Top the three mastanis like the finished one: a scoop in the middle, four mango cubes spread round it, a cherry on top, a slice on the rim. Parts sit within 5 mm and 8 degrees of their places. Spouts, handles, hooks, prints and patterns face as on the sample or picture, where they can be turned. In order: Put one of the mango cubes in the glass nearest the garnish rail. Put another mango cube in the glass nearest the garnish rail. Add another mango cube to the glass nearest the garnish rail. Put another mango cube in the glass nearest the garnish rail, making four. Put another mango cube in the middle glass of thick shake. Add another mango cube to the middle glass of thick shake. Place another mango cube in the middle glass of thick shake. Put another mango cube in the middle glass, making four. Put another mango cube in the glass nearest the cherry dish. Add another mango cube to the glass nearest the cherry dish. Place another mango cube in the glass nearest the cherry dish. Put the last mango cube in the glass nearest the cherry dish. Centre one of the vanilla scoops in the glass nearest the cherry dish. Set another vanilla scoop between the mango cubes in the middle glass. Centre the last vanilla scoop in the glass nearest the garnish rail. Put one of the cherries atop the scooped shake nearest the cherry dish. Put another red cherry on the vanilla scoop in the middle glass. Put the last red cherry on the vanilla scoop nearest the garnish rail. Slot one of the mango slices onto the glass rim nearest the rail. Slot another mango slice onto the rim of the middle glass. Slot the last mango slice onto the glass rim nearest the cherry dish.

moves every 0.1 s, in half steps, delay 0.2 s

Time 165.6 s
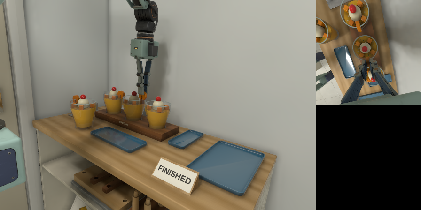C515 R488536444500600500562500578011e451430373

hold
hold
hold
hold
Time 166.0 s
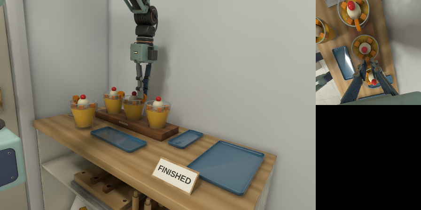C515 R488539444500600500562500578018e452431374

hold
R499482501
R499466501
R500470500
R500484500
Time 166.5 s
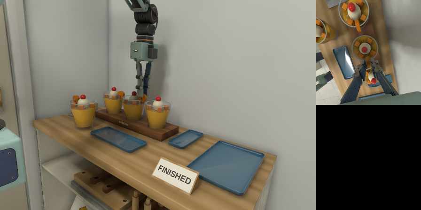C515 R488536444500600500562500578018e451430374

R500494500
hold
R500500500500500500482
hold
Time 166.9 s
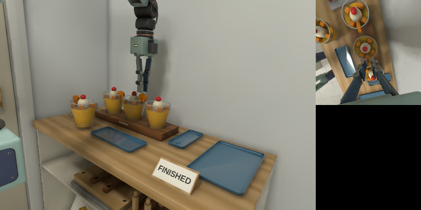C515 R488533444500600500562500578018e451429373

hold
hold
hold
hold
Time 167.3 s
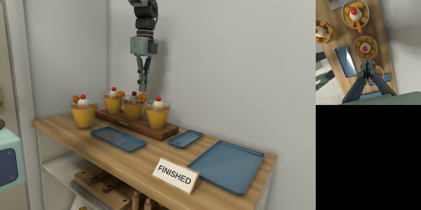C515 R488533444500600500562500578000e451429373

hold
R500506500
R500512500
R500516500
R500516500
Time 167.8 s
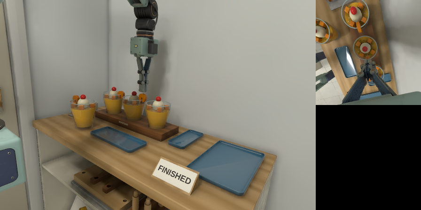C515 R488534444500600500562500578000e451429373

R500516500
R500516500
hold
hold
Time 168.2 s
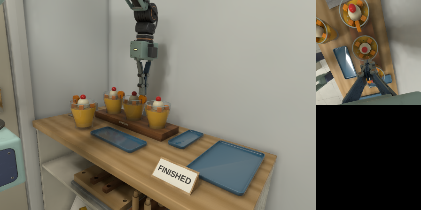C515 R488537444500600500562500578000e451430374

hold
R500504500
R500506500
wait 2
R500490500
R497472500500500500516
R484454504
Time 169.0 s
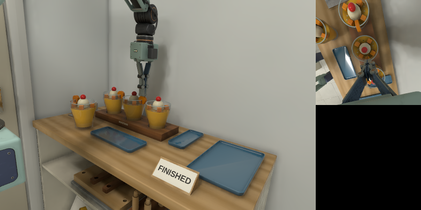C515 R488537444500600500562500578000e452430374

R467450510500498500500
R441470523
R415494531500498500500
R404506534500498500500
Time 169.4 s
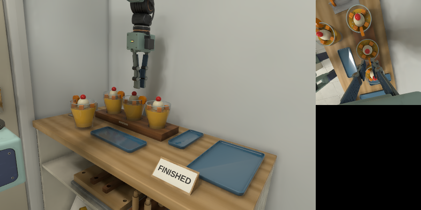C515 R483528446500600500562500579022e449427372

R401506534500496500500
R401506534
R402508535500498500500
R402510535500498500500
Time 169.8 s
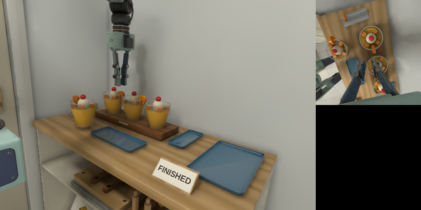C515 R463529453500600500560499580022e441426374

R404512534
R402520535500496503500
R407532534
R412546531500498500500
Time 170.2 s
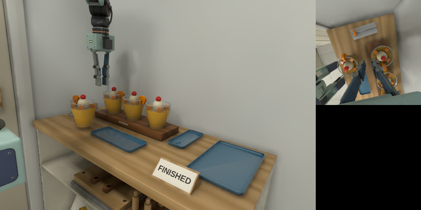C515 R441531461501600500559500581022e434428379

R417554530500498500500
R425558527501496501500e465532538
R436554524e468530533
R449540517
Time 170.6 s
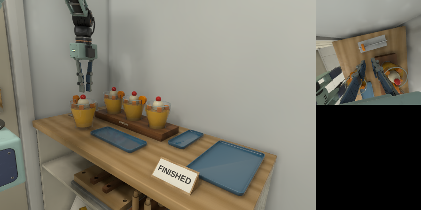C515 R422542468500600499557500582022e428434388

R467524513
R486512506
hold
R501500499500498500500
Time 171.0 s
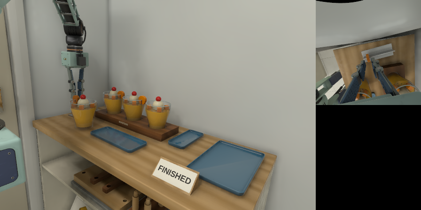C515 R413550471500600500556500583022e422440393

hold
hold
R500512500
R500526500
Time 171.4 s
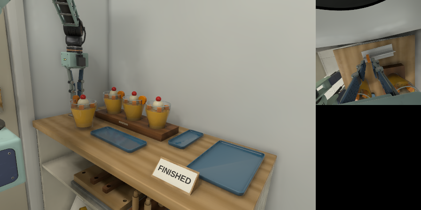C515 R413550471500600500556500583022e422440394

R500534500
R500530500
R500524500
R500520500
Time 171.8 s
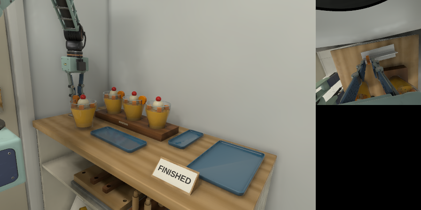C515 R413555471500600500556500583022e422442395

R499514501
hold
R500500500
R500500500500502500488
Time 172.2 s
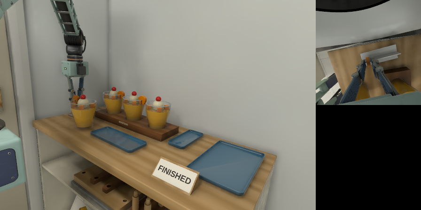C515 R413559471500600500556500583022e422444397

hold
R500500500500500500500
hold
hold
hold
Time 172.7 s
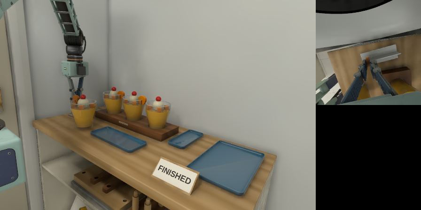C515 R413559471500600500556500583011e422444397

R500484500
R500464500
R503440497
R511424494
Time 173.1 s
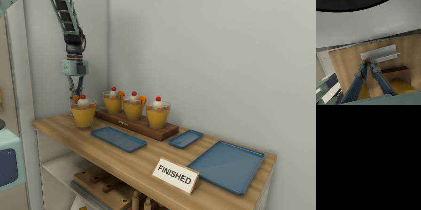C515 R413557471500600500556500583011e422443396

R527418487
R545420480
R562430472500502500500
R575440465
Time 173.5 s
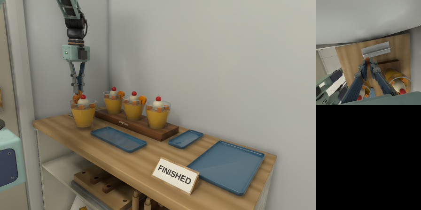C515 R417540469500600500556500583011e423436390

R585452460
R589464459497502500500
R592478459
R593488457500502500500
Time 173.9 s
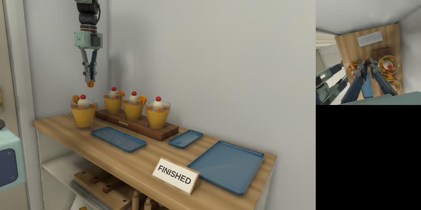C515 R434528462500600501557499582011e429428380

R596492457500502500500
R598492456499502499500
R595494456499502499500
R595496456500504500500
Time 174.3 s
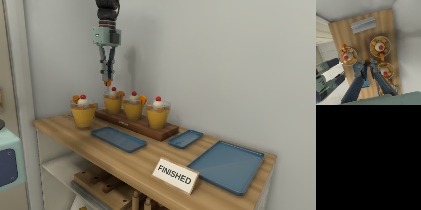C515 R454525452500600500558500581011e436424373

R595496456
R596498457
R595500456499502499500
R598500456
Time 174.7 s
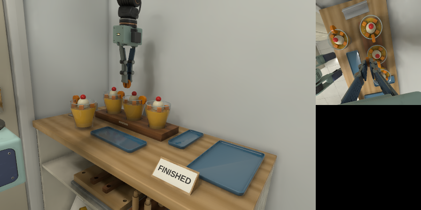C515 R475524442499600500560500580011e442423367

R598498456
R595500456500502500500
R588502460
R582500463500502497500
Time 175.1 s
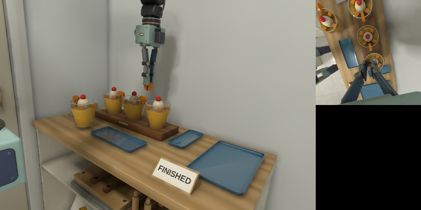C515 R496524433499600500561500580011e450424364

R562500472500502497500
R538500482
R516500493
R504500499
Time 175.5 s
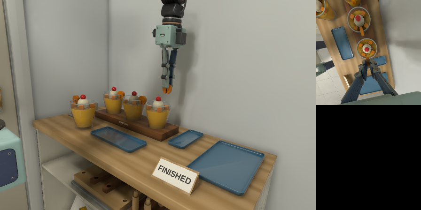C515 R512524425500600500562500579011e457426363

hold
R500500500
R500504500
R500518500
R499536501
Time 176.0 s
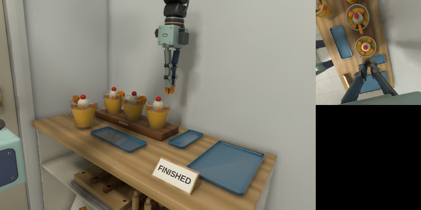C515 R513524425500600500562500579011e457426362

R499550501
R500552500e506512517
R500542500
R500528500
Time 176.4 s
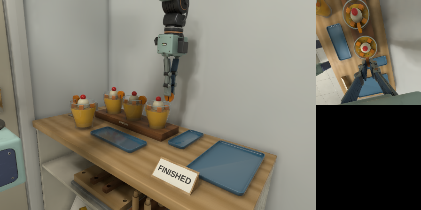C515 R513533425500600500562500579011e459428364

R501516499
R500510500500500500507
R500506500
hold
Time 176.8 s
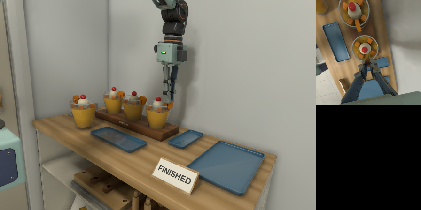C515 R513538425500600500562500579011e460430366

hold
hold
hold
R500484500
R501468501
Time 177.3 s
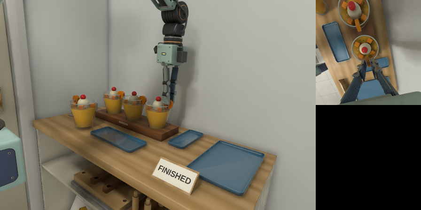C515 R513539425500600500562500579018e460430366

R500470500
R500482500
hold
hold
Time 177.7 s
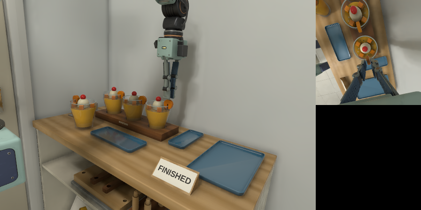C515 R513533425500600500562500579018e459429365

hold
R500500500500500500482
hold
hold
hold
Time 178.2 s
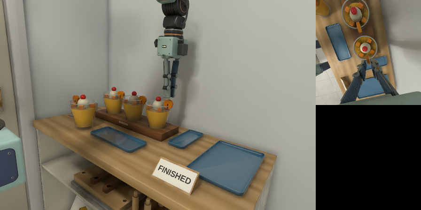C515 R513533425500600500562500579015e459428365

hold
hold
R500504500
R500510500
